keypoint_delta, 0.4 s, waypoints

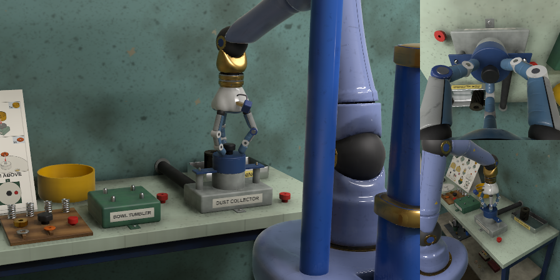R 52 380 1633, 0 100 1, -99 0 13, 41, tips 0 -28 147, 25 14 146, -25 14 147. Base. Camera 521, 0 22 98, 100 -1 0

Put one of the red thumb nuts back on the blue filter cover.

R493465500495500503503500496t500501500i499500500m501499500 B500500500
